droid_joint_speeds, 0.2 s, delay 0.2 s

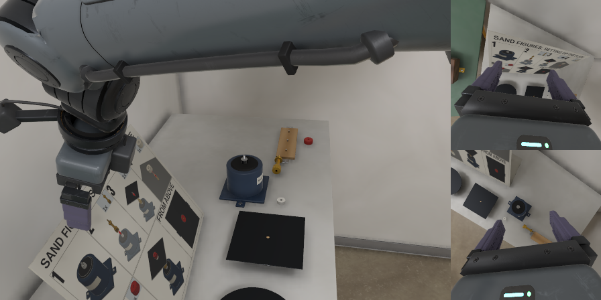R joints 26 43 -43 107 -62 -37 -123, 470 -157 373, 33 33 -88, 83 -54 11, 94. L joints 2 60 -15 96 -50 -21 -73, 482 418 347, 45 -18 -87, 31 -89 34, 94. Torso joints 757. Base. Camera 121 691 640, 42 -75 -51, -89 -46 -5

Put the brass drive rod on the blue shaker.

[0.00, 0.00, 0.00, 0.00, 0.00, 0.00, 0.00, 0.00, 0.00, 0.00, 0.00, 0.00, 0.00, 0.00, 0.00, 0.00, 0.000, 0.104, -0.143, 0.37]
